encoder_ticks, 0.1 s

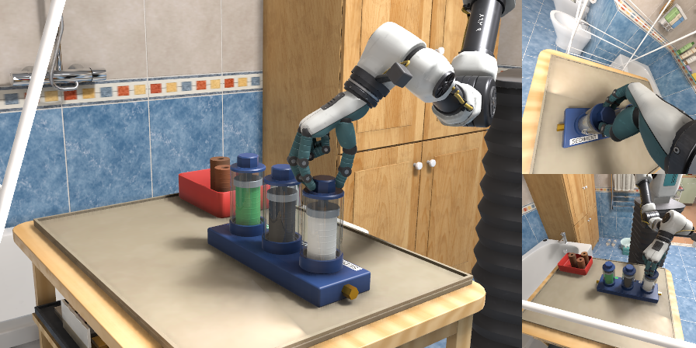R joints 34 -3 76 -32 -87 51, 580 -290 991, 1 1 -100, 58 -81 -1, 30, tips 15 24 124, 24 68 126, 6 70 125, -10 43 58, -22 41 52. Torso joints 447. Base. Camera 1429 112 1244, -83 -50 -25, -52 85 0
2435,2016,2918,1689,1057,2624,30,15,24,124,24,68,126,6,70,125,-10,43,58,-22,41,52,447,0,0,2048

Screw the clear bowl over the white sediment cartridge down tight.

2538,1991,2716,1584,935,2963,15,17,34,122,23,61,124,6,63,123,-10,43,56,-22,42,51,447,0,0,2048
